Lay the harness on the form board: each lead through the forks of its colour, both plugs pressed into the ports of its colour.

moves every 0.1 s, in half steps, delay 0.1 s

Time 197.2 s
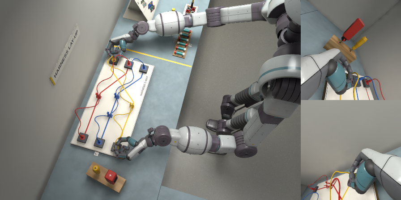C566 R457857479474528408408521532000t524549634i527567637m509556578e608824532 L467858345409525534530481594000t523453634i528434637m509444578e637857347

R500506509
hold
hold
hold
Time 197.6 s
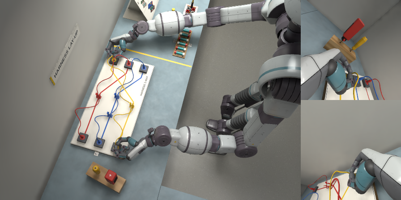C566 R457857479474528408408521532000t524549634i527567637m509556578e608824532 L467858345409525534530481594000t523453634i528434637m509444578e637857347

hold
hold
hold
hold
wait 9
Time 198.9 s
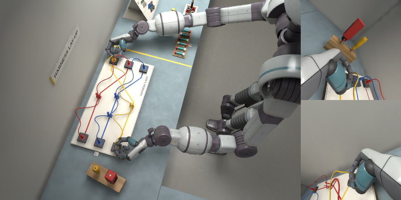C566 R457857479474528408408521532000t524549634i527567637m509556578e608824532 L467858345409525534530481594000t523453634i528434637m509444578e637857347

hold
hold
hold
hold
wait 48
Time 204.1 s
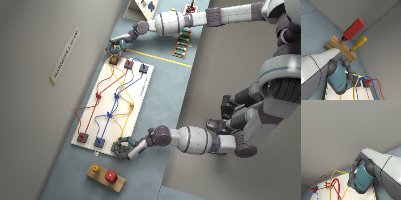C566 R457857479474528408408521532000t524549634i527567637m509556578e608824532 L467858345409525534530481594000t523453634i528434637m509444578e637857347

hold
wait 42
R500510504 L503506496
R500514504t504523486i505478485 L500510496t505477486i505521484e502498495
R499522503i505478484 L498522496t505476486i505522483e501500497
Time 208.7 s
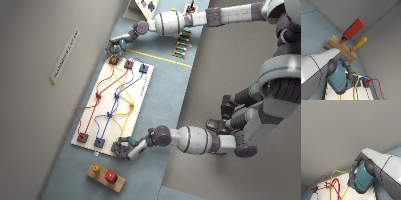C566 R457857479474528408408521532000t524549634i527567637m509556578e608824532 L467858345409525534530481594000t523453634i528434637m509444578e637857347

R499532503t504524485 L498532496e502502504
R497538499i505478484 L497540499e502504508
R497538499 L495538498e501502506
R493540504 L497540495
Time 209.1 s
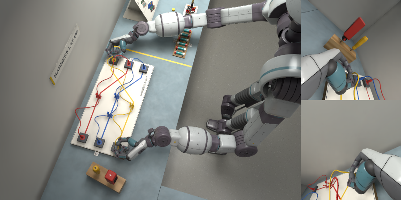C566 R457858479474528408408520532000t524548633i528567636m509556578e608824530 L467859345409524534530482594000t524453633i528435637m509444578e636857348

R492540511 L502540490
R496540513 L504540491e515504490
R502538512 L507540496e518502486
R505538509 L505538502e515502494
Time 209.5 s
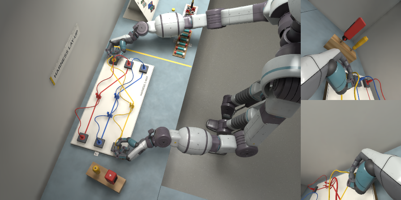C566 R457858479474528408407520532000t525548633i528566636m509556578e607824528 L467859345409523534530482594000t525453633i528435637m509444578e636856347

R504536503 L501538506e511504503
R498536501 L497538504
R496534500 L496534500
R496520500 L496520497
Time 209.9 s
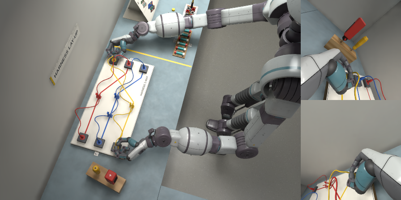C566 R457859479474528408408520532000t525548633i528566636m509556578e608825529 L468859345409524534530482594000t526453633i528434637m509444578e636856346

R496506502 L499506498
R497504504 L500504500
R497504504 L500504500
hold
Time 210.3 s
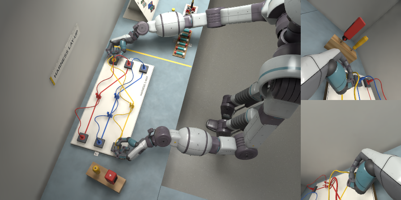C566 R457858479474529408408521532000t525548633i528566636m509556578e608825532 L467859345409526534530482594000t525453634i528434637m509444578e637857345

hold
hold
hold
hold
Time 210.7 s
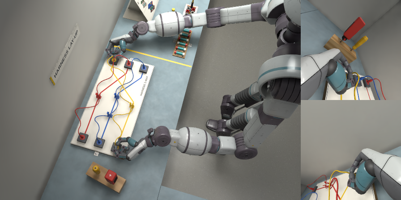C566 R457858479474529408408521532000t524548634i528566636m509556578e608825532 L467859345409525534530481594000t524453634i527434637m509444578e637857345

hold
Rt504520488i504483487m500500502 Lt503480488i504518486m500500502
Rt502505497i501499495m500499507 Lt502495496i501501494m500501507
Rt500487499i498516498m500501509 Lt501512499i498483498m500499509
Rt501482501i498520499m500499511 Lt500517501i497480499m500501511
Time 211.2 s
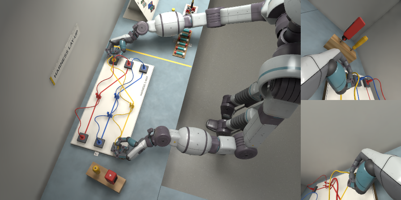C566 R457858479474529408408521532000t524548633i528567636m509555581e608824531 L467859345409525534530481594000t524453633i528433636m509445581e637857345

Rt500480502i497519501m500499508 Lt500520502i497481500m500500507
Rt500490501i499508501 Lt500510501i499492500m500501505
R502508499t500497499 Lt500503500i500498500
Ri500499500
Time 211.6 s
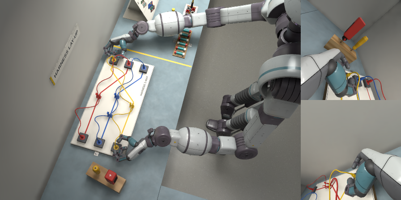C566 R456858479474529408408521532022t524528634i525588635m509554592e608824531 L467859345409525533529481594023t524471634i525412635m509446592e637856345

hold
hold
hold
hold
R502504504 L505502497
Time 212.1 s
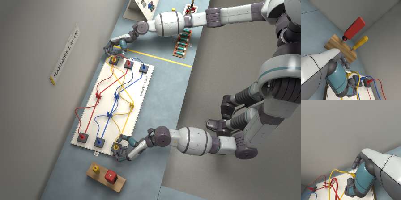C566 R456858479474529408408521532022t524529633i525587635m509554593e608824531 L467859345409526533529481594022t524471634i525412635m509446593e637856345

R505500509 L512498496
R507488521502500499500 L522490491499500498500
R511478535505500497500 L535478484497500495500e526490464
R515460546513500495500 L549460473494500488500e531480434
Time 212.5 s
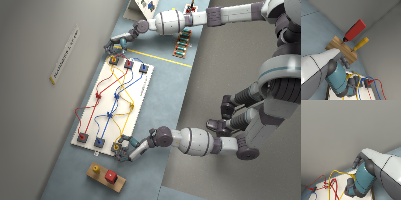C566 R457857482474530408408521533022t524529633i525587635m509554593e609824533 L470858343409526533529481594022t524471634i525412635m509446593e639856344

R519444551521500493500 L560446464492500480500e527470409
R520432555529500492500 L567436459490500472500e519462398
R518428556533500490500 L566432457490500467500e509456396
R512438545528498490500 L556442464489502470500e501460414
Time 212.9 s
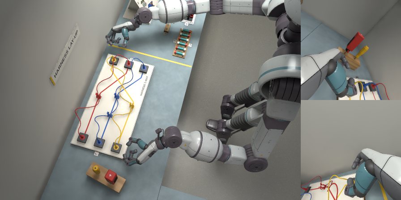C566 R461845493475545414409519537022t524529633i525587635m509554593e611814548 L483847336414541531526483595022t524471634i525412635m509446593e645851328

R510458533520498492500 L540460473493502477500e497468438
R506484517513498495500 L521482485494500485500e495482464
R500488509 L506490495e494492485
L502500499
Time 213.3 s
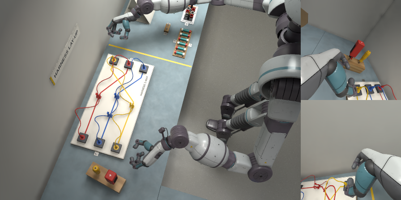C566 R462837500477558421410517539022t524529633i525587635m509554593e612804557 L490839331421554529524484596022t524471634i525412635m509446593e645845315

hold
hold
hold
hold
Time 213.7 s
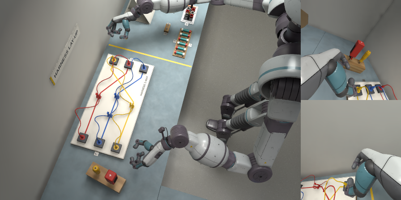C566 R462837500478558421409518539022t524529633i525587635m509554593e611803557 L490839331421554529524484596022t524471634i525412635m509446593e644845315

L500504500
R502504499
hold
hold
hold
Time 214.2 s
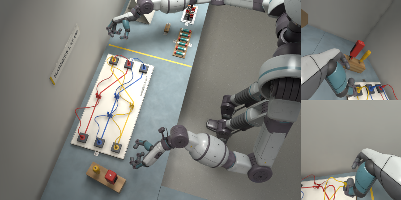C566 R463838500478558421409518539022t524529633i525587635m509554593e612803557 L490840331421554529524484596022t524471634i525412635m509446593e645845315

hold
hold
hold
hold
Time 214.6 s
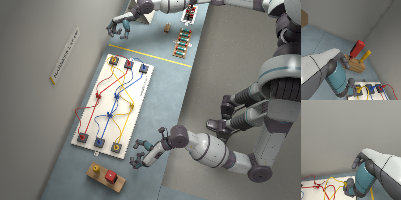C566 R463838500478558421409518539022t524529633i525587635m509554593e612803557 L490840331421554529524484596022t524471634i525412635m509446593e645845315

hold
hold
hold
hold
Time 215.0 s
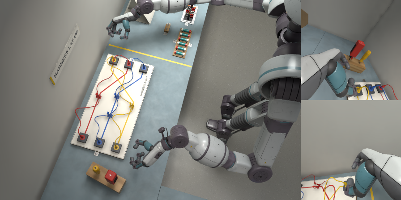C566 R463838500478558421409518539022t524529633i525587635m509554593e612803557 L490840331421554529524484596022t524471634i525412635m509446593e645845315

done
